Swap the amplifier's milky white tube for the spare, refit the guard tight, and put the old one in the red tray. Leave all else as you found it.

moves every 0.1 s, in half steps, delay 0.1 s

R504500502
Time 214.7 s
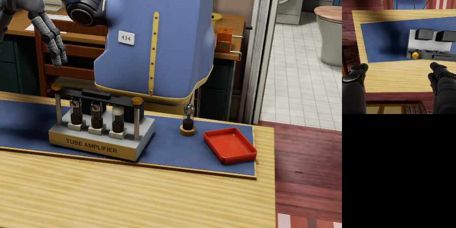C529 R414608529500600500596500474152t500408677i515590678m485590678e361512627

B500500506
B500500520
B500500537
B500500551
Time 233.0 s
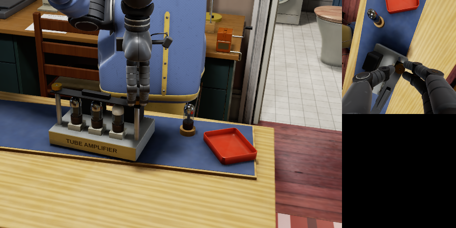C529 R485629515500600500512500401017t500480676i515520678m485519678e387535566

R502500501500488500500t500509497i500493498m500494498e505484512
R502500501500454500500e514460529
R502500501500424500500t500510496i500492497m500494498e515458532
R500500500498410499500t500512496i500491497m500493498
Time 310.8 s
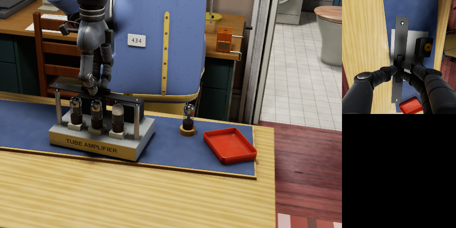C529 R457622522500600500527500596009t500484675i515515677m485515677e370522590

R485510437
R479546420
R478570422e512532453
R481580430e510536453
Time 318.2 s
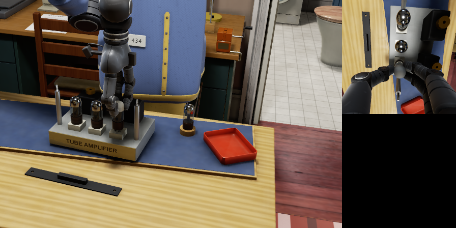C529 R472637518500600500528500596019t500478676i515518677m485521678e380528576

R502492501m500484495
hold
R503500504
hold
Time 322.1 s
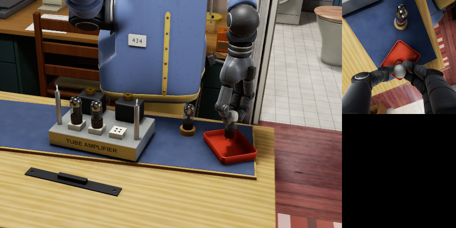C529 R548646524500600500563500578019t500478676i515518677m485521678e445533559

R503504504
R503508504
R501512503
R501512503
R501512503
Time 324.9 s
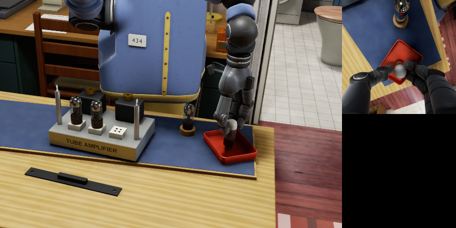C529 R548653525500600500563500578030t500472676i515524678m485526678e445537556

Ri500504500m500502500
Ri500501500
R502494501
R502476501
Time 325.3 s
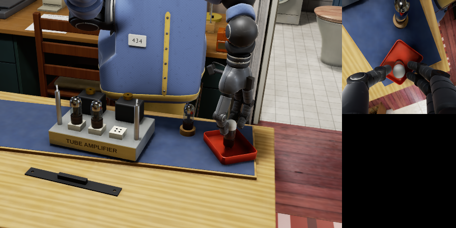C529 R548652525500600500563500578038t500470676i515530678m485530678e445537556

R496456507
R480438517
R460436531
R439450546e432462529
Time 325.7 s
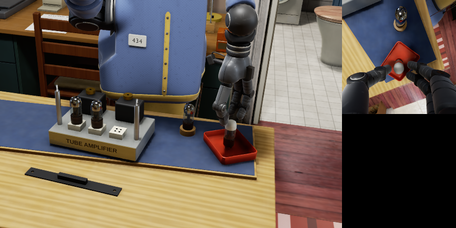C529 R545642527500600499563500578038t500470676i515530678m485530678e439531561

R428474556e421472523
R423492560502500501500e415482518
R427504557e420492512
R439516550e434500507
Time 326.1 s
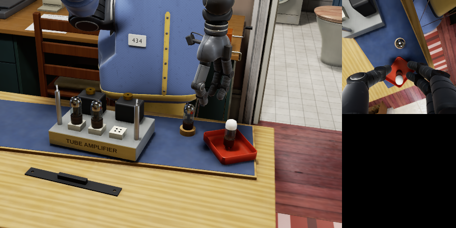C529 R529636538501600499563500578038t500470676i515530678m485530678e421527565

R454524539
R472530524
R487526512
R496518507
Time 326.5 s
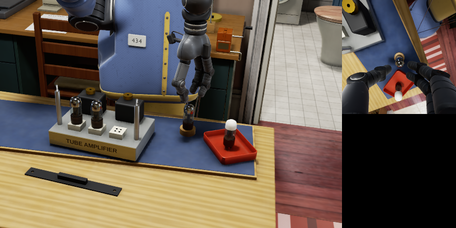C529 R520642545500600500563500578038t500470676i515530678m485530678e414529564

hold
hold
hold
hold
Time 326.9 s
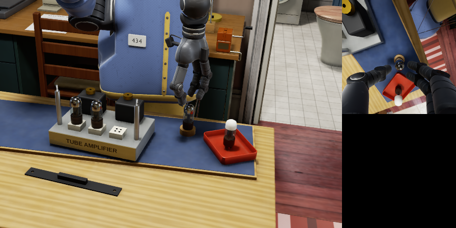C529 R520642546500600500563500578038t500470676i515530678m485530678e414529563

R503514499
R504528497
R504538497
R503540499t500503500i500497500m500496500
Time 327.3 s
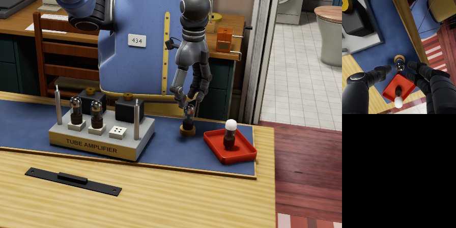C529 R520646545500600500563500578038t500470676i515530678m485530678e415532561

R501536503t500504500i500496500e501512489
R501526503t500504500m500495500e499506493
R504514502t500503500i500496500e497504496
Rt500501500i500499500m500499500e496502500
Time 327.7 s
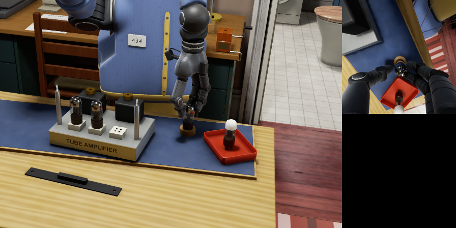C529 R520653545500600500563500578029t500474676i515526678m485525678e416534559

Rt500507498i500495499m500494499
R501500503t500504500i500496500m500496500
R501500503t500503501m500496501
Rt500499501i500501501m500500501
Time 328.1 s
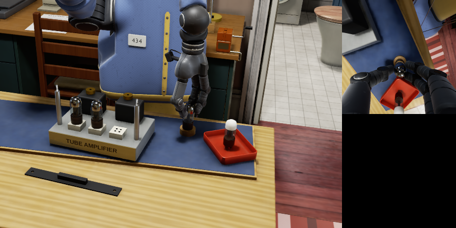C529 R520653545500600500563500578023t500477676i515523678m485522678e415534559

Rt500507497i500496498m500494497
Rt500515493i500489496m500488495
Rt500519492i500486495m500485494
hold
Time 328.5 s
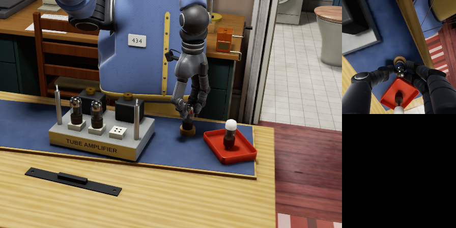C529 R520653545500600500563500578020t500479675i515522677m485521677e415534559

Rt500518493i500486496m500485495
hold
hold
R502480501m500484494
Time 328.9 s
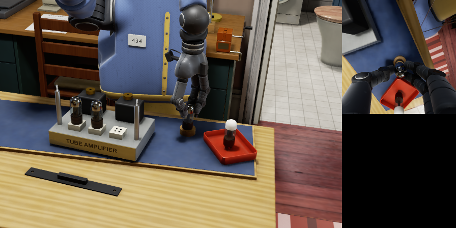C529 R520653545500600500563500578019t500480675i515522677m485521677e415534559

R498458499
R480438490500504500500
R461428480500510500500e455464540
R445424471500512500500e446462545
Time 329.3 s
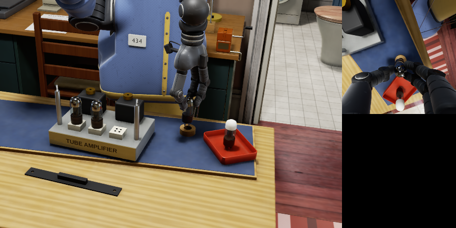C529 R515640542500600500565500576019t500480675i515522677m485520677e409529565

R440426468500512500500e447468543
R435432465499512502500e449472544
R431436463501512503500e454470547
R430438461501512503500e465454565
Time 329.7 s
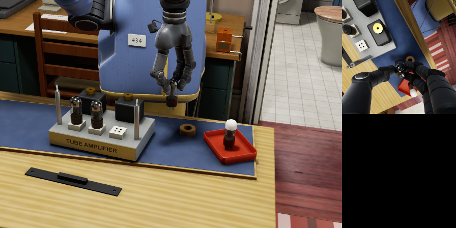C529 R501625534501600500572499570019t500480675i515522677m485520677e398523574

R427444459499512502500e470454565
R422452459499512502500e464472549
R417466456499512502500e462488532
R418496455499512502500e461504516
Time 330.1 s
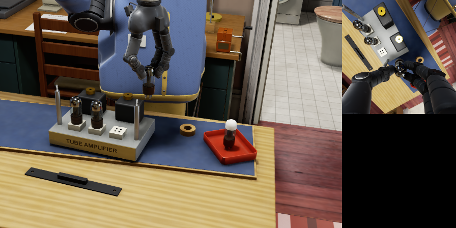C529 R486615526501600500577499564019t500480675i515522677m485520677e389517584

R427524459499510502500e461516503
R451548473499510502500e470524488
R473560487499508502500e479526480
R492556498499506502500
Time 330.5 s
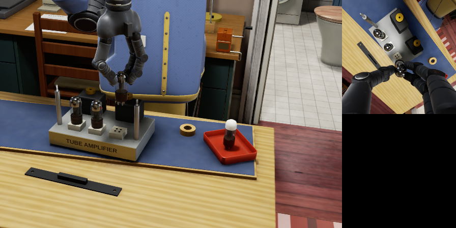C529 R472621518501600501582499557019t500480675i515522677m485520677e382522582

R499542502499504502500
R502522501
hold
hold
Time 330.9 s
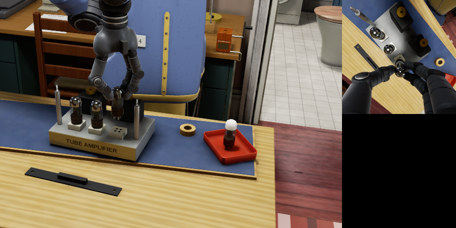C529 R471629518500600500583500555019t500480675i515522677m485520677e381525580

hold
hold
R503504504
R502522501
R502542501
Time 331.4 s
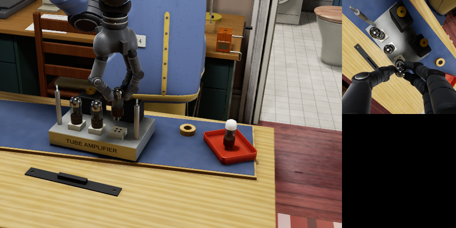C529 R471629518500600500583500555019t500480675i515522677m485520677e380526579

R502544501
R502532501
R502520501
R503512504
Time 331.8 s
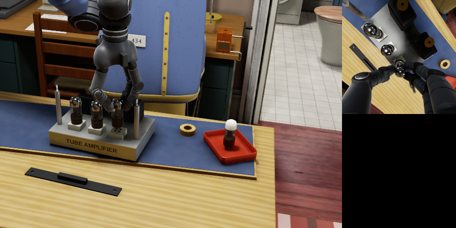C529 R471637517500600500583500555019t500480675i515522677m485520677e380529575

R503512504
R502510501500498500500
R502502501500484500500
R501502503498470499500
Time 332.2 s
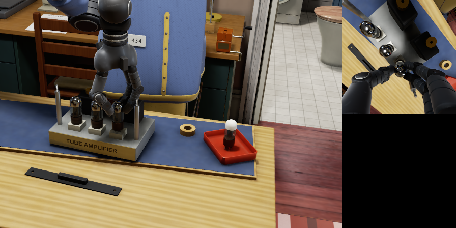C529 R471639517500600501582499557019t500480675i515522677m485520677e379530575

R504506502497462501500
R502508501499460502500
R502500501500504500500
R501500503
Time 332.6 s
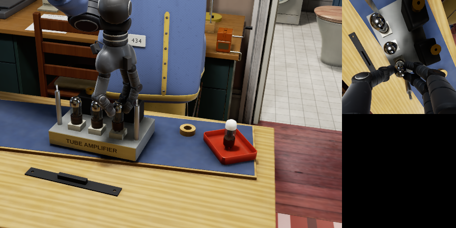C529 R472639517500600500570499571019t500480675i515522677m485519677e379530575

hold
hold
hold
Rt500520491i500486495
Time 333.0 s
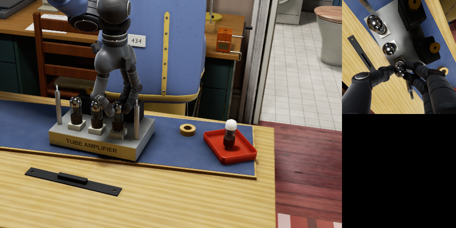C529 R471639518501600500573499568019t500479675i515521677m485519677e379530575

R503502499t500523490i500483494m500482493
R504506497t500523489
R505510498
R504512500
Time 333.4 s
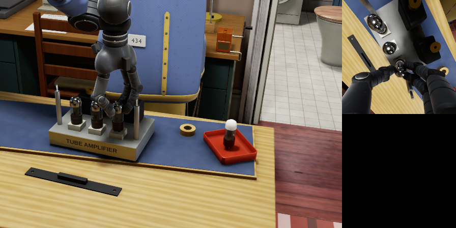C529 R472640517501600500573499569018t500480675i515521677m485520677e379531574

R502512501i500482494
R502514501e500500500
R502518501
R502522501
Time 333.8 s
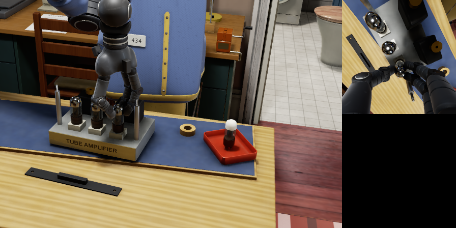C529 R472641517501600501573499568018t500480675i515522677m485520677e379531574

R502502501
R503502499
hold
hold
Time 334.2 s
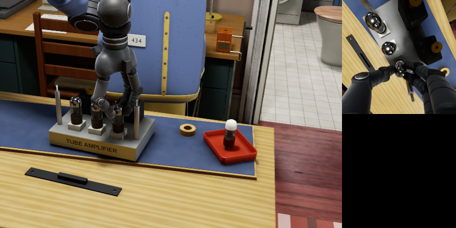C529 R472641517501600501573499569018t500480675i515522677m485520677e379531574

hold
hold
R502498501
R502494501
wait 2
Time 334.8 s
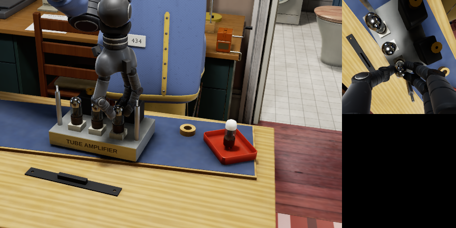C529 R472641517501600501573499569018t500480675i515521677m485520677e379531574

R503498504t500512496i500491497m500490497
R503500504t500501500i500499500m500499500
Rt500499500i500502500m500502500
Rt500498500i500503500m500503500
Rt500497500i500504500m500504500
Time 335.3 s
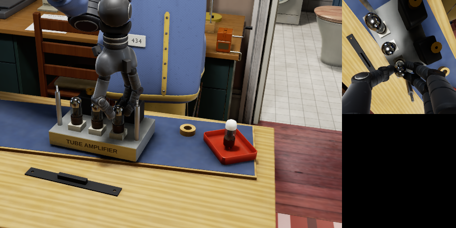C529 R472640517501600500573499569023t500477676i515524678m485522677e379531574

Rt500497499m500504500
Ri500503500m500504500
R502502501t500499500m500503500
R502502501t500498501
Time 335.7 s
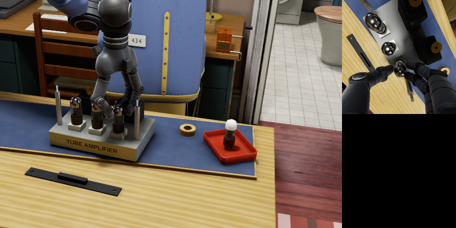C529 R472641517501600500573499569029t500475675i515527678m485526678e379531574

R502498501t500496501
R501476503t500501500i500497499m500497499
R498450499500498500500t500500501i500499500m500499500
R487436482500490500500t500505499i500496499m500496499e508468529
